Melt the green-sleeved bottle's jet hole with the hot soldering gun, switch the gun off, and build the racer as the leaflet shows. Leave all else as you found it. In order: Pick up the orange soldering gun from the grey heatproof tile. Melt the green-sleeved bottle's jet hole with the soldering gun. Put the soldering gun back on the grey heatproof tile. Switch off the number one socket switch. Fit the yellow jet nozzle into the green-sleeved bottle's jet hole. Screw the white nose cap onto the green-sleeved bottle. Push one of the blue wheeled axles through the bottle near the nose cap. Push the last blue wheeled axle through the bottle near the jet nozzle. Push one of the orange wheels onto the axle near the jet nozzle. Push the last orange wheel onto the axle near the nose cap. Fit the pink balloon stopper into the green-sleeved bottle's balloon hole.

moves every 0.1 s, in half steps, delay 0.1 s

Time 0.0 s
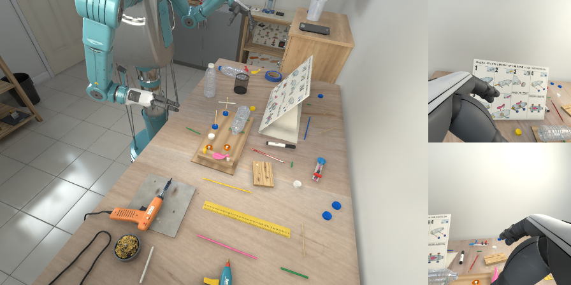C546 R464620412569559542568466435096t515488623i521606624m504606625e436537398 L539591550484563424401494515096t515512623i521394624m504394625e469604612

hold
B500497498
B499488492
B498476483
B497464475
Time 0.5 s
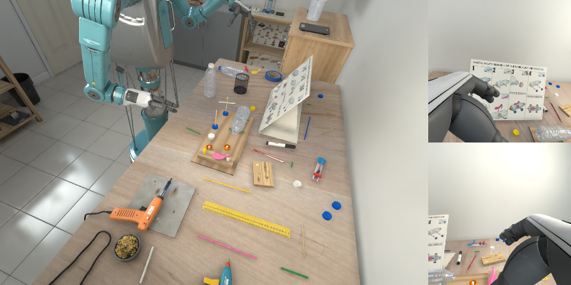C546 R462619409570559540567466434096t515488623i521606624m504606625e434537395 L539591546483563424402494517096t515512623i521394624m504394625e469604610

B497454469
B496447464
B495442460
B494439458
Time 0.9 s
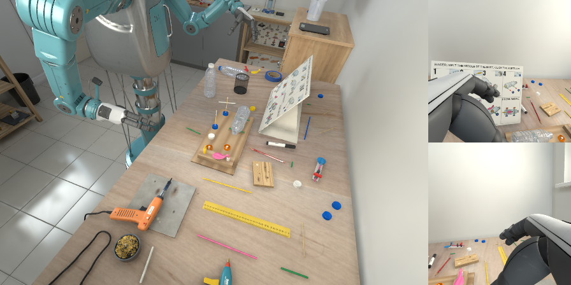C546 R449620387573559534561466428096t515488623i521606624m504606625e420537375 L538591516476563426403493525096t515512623i521394624m504394625e474604585

B494438457
B494439458
B495443461
B496449465
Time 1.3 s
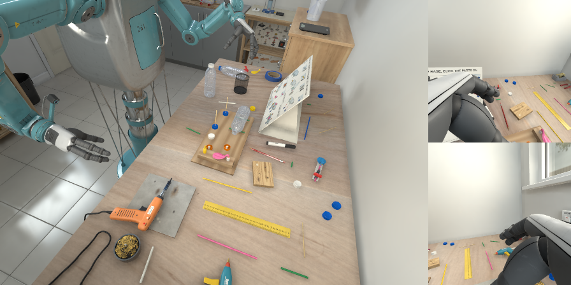C546 R426620356577559524551466421096t515488623i521606624m504606625e395537348 L531591472467564430408493538096t515512623i521394624m504394625e478604549

B497458470
B497467477
B498478485
B499490493
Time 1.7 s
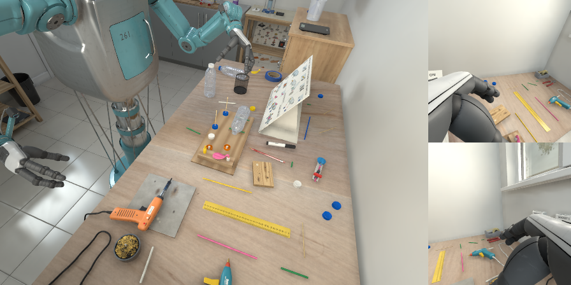C546 R406620335579559517543466416096t515488623i521606624m504606625e376537331 L522591440460564434412493547096t515512623i521394624m504394625e477604524

hold
hold
hold
hold
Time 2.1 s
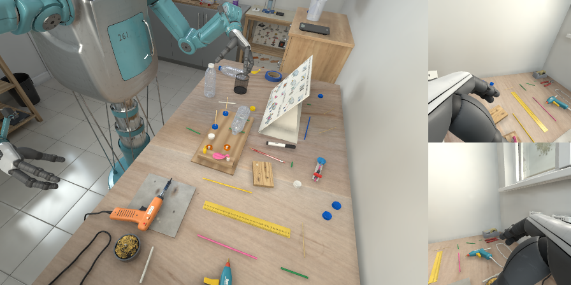C546 R405619334579559516542466416096t515488623i521606624m504606625e373537330 L522591439460563434412494547096t515512623i521394624m504394625e477604521

hold
hold
hold
R500506500e497506500 L500506500e503504506
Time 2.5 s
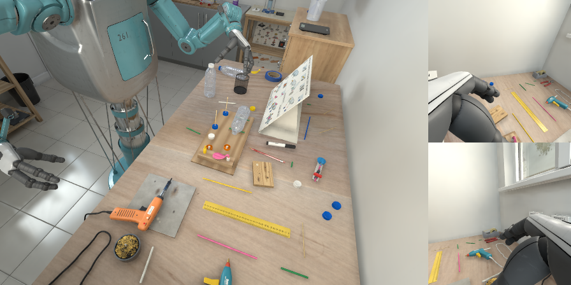C546 R405620334579559516542466416096t515488623i521606624m504606625e373537330 L522591439460563434412494547096t515512623i521394624m504394625e477604521

R500522500e494518500 L500522500e508516512
R500538500e493534502 L501540499e511532518
R500548500e494546500 L503552500e509540519
R501552499e497550500 L500552500e508542518
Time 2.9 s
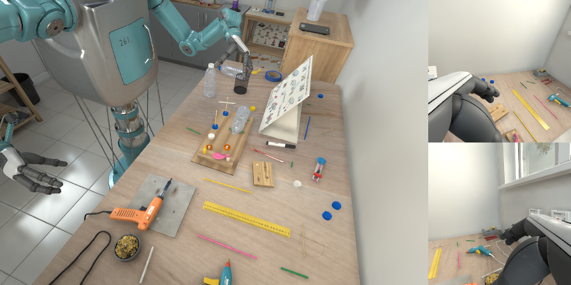C546 R405625334579559516542466416096t515488623i521606624m504606625e372542330 L522597438460564434412493547096t515512623i521394624m504394625e478607523

R500548500e501546499 L500546500e509540517
R499542501e504544498 L500542500e512538514
R500536500e507538498 L501534501e515536514
R500524500e508526497 L499520501e518526513
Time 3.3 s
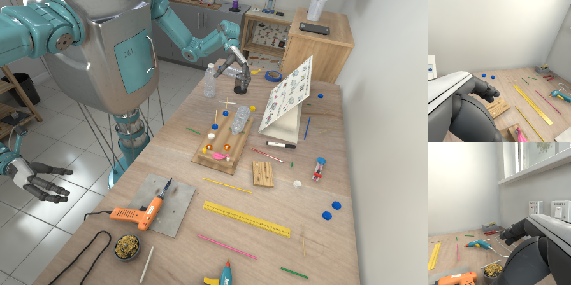C546 R405636334579559516542466416096t515488623i521606624m504606625e372552329 L522607438460564434412493547096t515512623i521394624m504394625e479616527

Le513510509
hold
hold
hold
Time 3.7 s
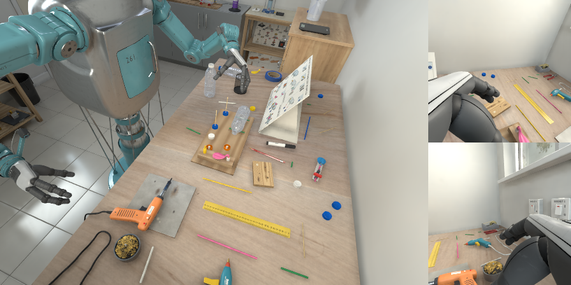C546 R405637334579559516542466416096t515488623i521606624m504606625e373555329 L522608439460563434412494547096t515512623i521394624m504394625e482619529

hold
R501500501
R507498504500498497500 L500500500
R519496509502492491500
